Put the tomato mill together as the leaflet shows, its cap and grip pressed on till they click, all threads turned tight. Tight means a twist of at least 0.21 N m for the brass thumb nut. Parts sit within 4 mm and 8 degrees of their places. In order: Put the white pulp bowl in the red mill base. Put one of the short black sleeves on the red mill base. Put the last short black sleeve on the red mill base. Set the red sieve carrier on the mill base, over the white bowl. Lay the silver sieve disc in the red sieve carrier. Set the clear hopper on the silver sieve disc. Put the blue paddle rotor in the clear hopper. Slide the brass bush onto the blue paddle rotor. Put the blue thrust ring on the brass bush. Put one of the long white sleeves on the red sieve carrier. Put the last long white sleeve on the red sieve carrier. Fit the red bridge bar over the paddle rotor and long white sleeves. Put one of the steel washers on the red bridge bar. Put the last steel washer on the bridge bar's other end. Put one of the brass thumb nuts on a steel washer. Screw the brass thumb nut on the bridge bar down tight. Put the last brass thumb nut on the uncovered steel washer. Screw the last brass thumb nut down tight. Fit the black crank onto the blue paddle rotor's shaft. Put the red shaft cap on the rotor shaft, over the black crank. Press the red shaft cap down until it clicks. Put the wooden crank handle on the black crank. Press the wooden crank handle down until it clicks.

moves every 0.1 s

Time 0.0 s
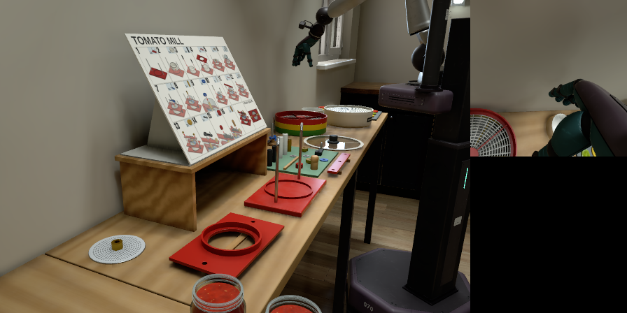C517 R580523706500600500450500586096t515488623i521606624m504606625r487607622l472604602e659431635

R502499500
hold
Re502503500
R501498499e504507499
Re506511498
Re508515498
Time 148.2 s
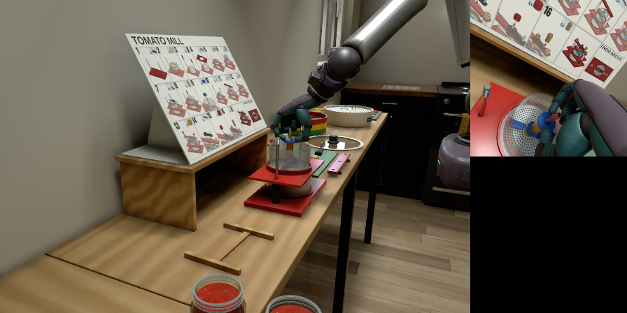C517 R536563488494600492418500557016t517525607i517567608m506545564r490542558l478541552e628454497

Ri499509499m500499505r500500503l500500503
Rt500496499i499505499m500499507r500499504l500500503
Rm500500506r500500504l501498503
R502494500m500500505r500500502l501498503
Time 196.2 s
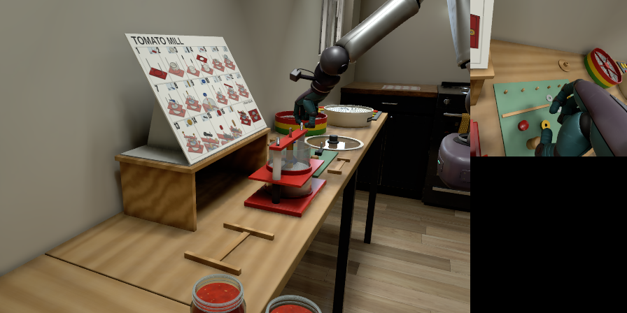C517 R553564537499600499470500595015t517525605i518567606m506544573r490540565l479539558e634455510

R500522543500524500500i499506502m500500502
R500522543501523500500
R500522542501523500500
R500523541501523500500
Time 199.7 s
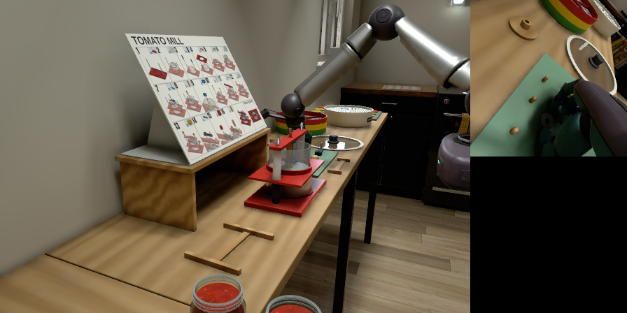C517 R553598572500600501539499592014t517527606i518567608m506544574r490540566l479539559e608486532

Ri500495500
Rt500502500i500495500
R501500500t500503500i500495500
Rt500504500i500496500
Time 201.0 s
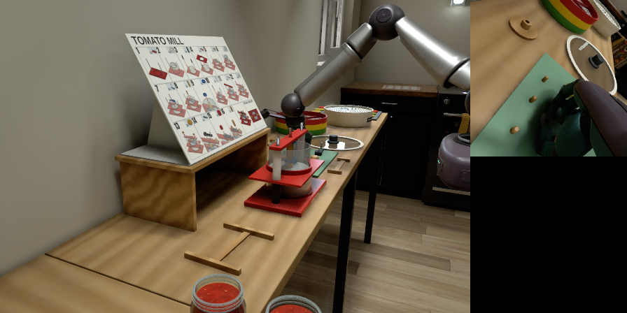C517 R553598572500600501539500592008t518530607i518562608m506544568r490540560l479540554e608486532

R501491497
R500477492500499500500m500501498r500501498l500501498
R498462482500495500500
R497454470500489500500
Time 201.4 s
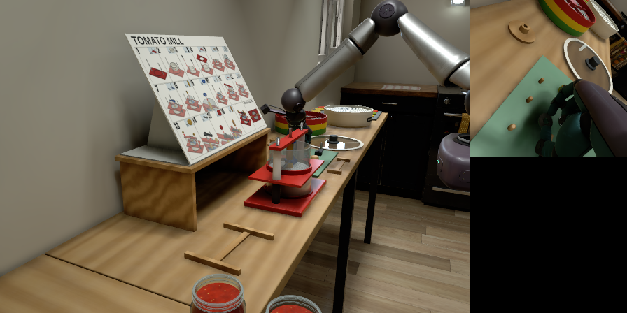C517 R553592570500600500537500593008t518530607i518562608m506544565r490541558l478542552e610481530

R495453460500483500500t499502498i500495497m500500499r499501499e521465478
R492455454500481500500e521467477
R489458451500480500500e518471477
R485462449500480500500e514475477
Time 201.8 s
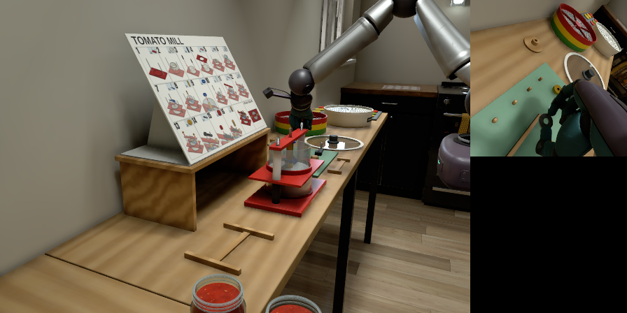C517 R550577555500600501517499598008t518530607i518562608m506544564r490542557l478542552e617470522

R481466447499480500500e510480478
R479468447499481500500e507485480
R477469446499481500500e504488481
R477471445500481500500e503490482
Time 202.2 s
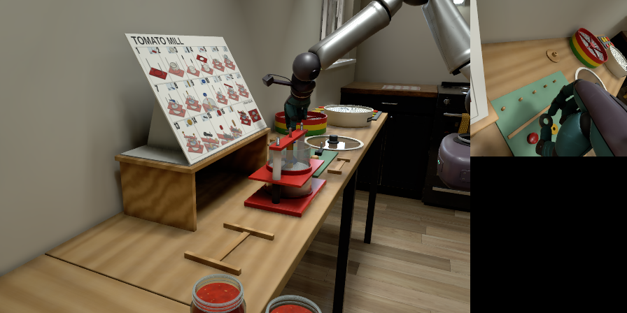C517 R543566537500600500494500600008t518530607i518562608m506544564r490542557l478542552e620463514

R478472444500481500500e502491483
R480474443500481500500e501492484
R482475442500481500500e501493485
R484477441500481500500e501494486
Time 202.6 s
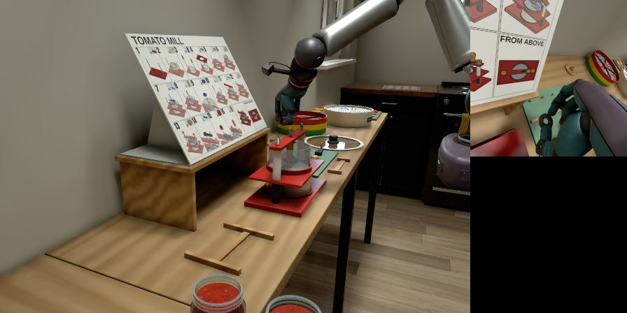C517 R535557517500600500472500596008t518530607i518562608m506544564r490542557l478542552e620460508

R486479440499481500500e500495486
R488481439499481500500e498496487
R489483438500480501500e496497488
R490487437500480501500
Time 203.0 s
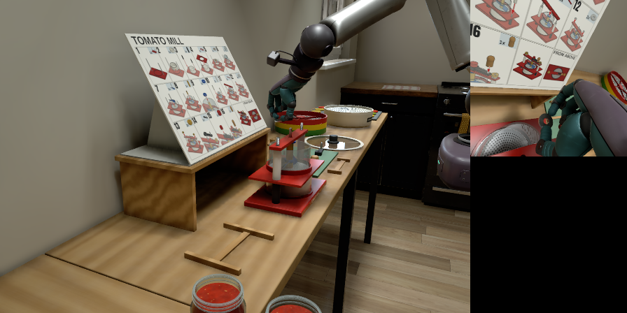C517 R530550496500600500451500587008t518530607i518562608m506544564r490542557l478542552e620459504

R491491437500480500500
R493495438499480500500
R495501443499483500500
R496507454499487500500e484508493
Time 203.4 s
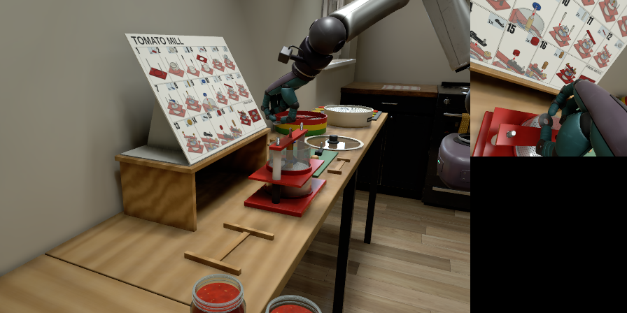C517 R527548475500600500432500573008t518530607i518562608m506544564r490542557l478542552e616459499

R498510468500492500500e485508496
R499507483
hold
hold
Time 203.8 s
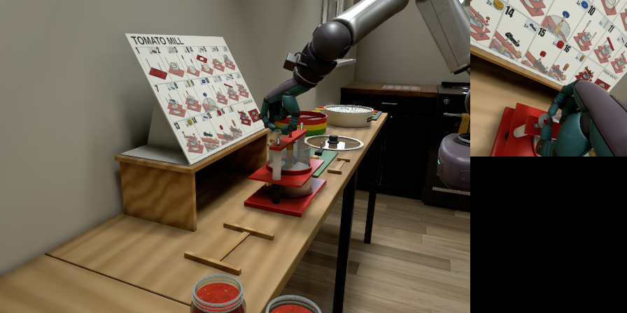C517 R526551467500600500427500568008t518530607i518562608m506544564r490542557l478542552e612461498

R501499501499500501500
hold
hold
hold
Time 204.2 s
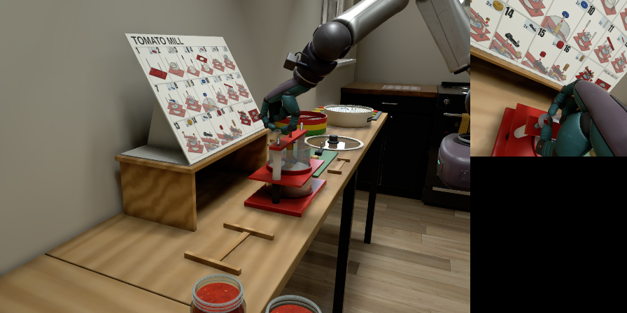C517 R525551467499600499427500568008t518530607i518562608m506544564r490542557l478542552e612461498

hold
hold
R502499501
hold
R502499502
R502499501
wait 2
R502500501
R502502501
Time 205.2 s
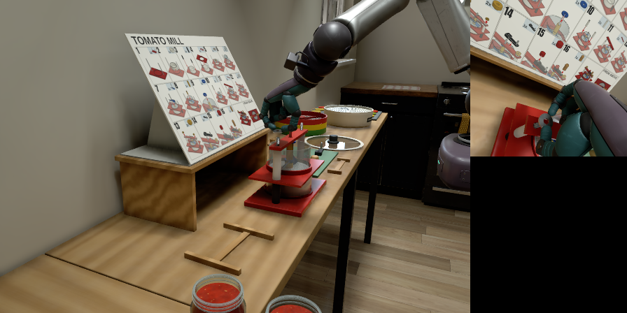C517 R526551467499600499427500568008t518530607i518562608m506544564r490542557l478542552e613461498

R502504502
R501506502
R501507501
R502507501
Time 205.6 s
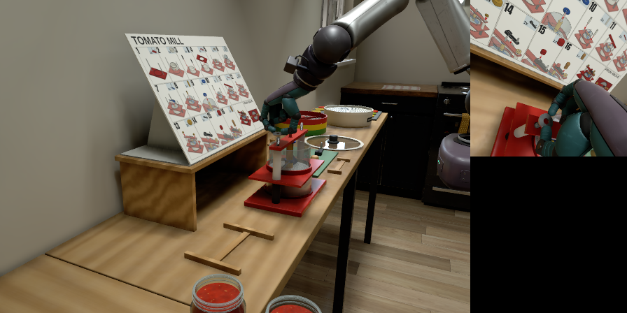C517 R526553467499600499427500568008t518530607i518562608m506544564r490542557l478542552e612462498

R502506500
R502506501
R501506501
R501507501
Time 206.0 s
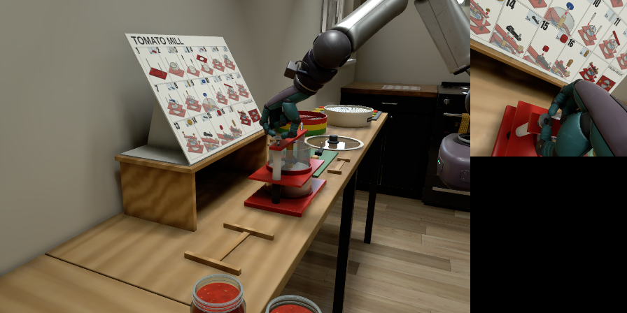C517 R526555467499600499427500568008t518530607i518562608m506544564r490542557l478542552e611462498

R501507501
R501507501
R501506501
R501506501
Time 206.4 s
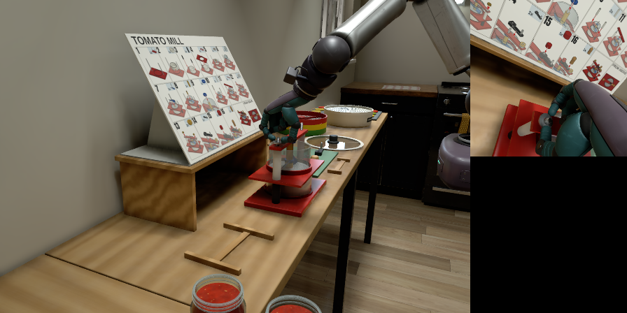C517 R526558467499600499427500568008t518530607i518562608m506544564r490542557l478542552e610463498

hold
hold
hold
hold
R500500501t499501499i501497498
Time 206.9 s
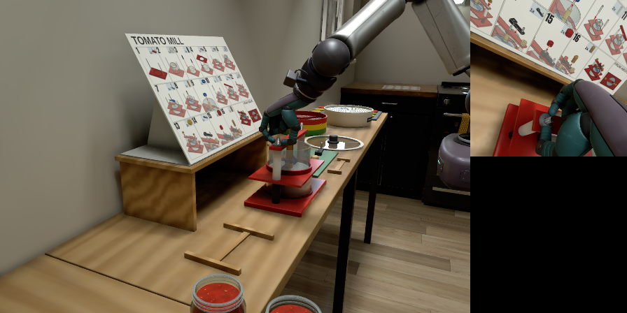C517 R526559467499600499427500568009t518530607i518562608m506544564r490542557l478542552e609463498

R498500501t500501500i500499500
R497500502t500498500i500502500
R498499501
R502499499
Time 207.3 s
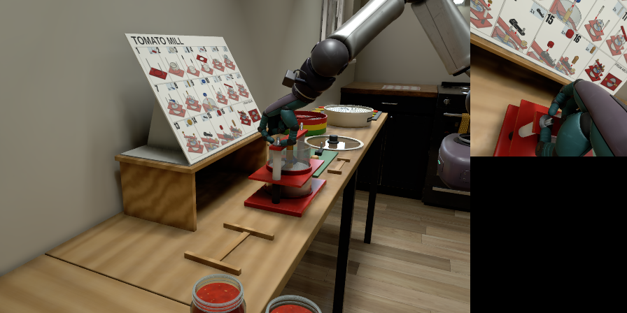C517 R525559467499600499427500568012t517527608i518563608m506544564r490542557l478542552e609464498

R507499495
hold
R506499496t500501499i500501500m500499504r500499502l500499502
R500499501m500500506r501497503l500500503
